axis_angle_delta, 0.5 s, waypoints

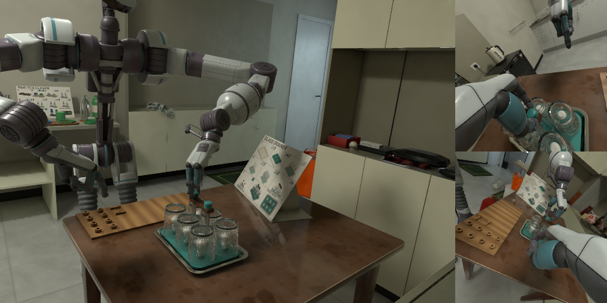R 568 -212 195, 0 -1 -100, -1 100 -1, 0, tips 44 96 117, 40 136 150, 7 50 80. L 593 140 177, 3 -5 -100, -72 69 -5, 12, tips 21 -36 153, 24 -82 154, 9 -55 87. Base. Camera 1494 -330 572, -81 53 -24, 53 85 7

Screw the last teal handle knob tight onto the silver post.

right position: 0.0 0.0 0.0; thumb: 0.0 0.0 0.0; index: 0.0 0.0 0.0; middle: 0.0 0.0 0.0
left position: 0.0 0.0 0.0; gripper: 0.0; thumb: -0.4 -1.2 -0.2; index: 0.4 1.1 -0.2; middle: 0.0 0.0 -0.1
base: 0.0 0.0 0.0
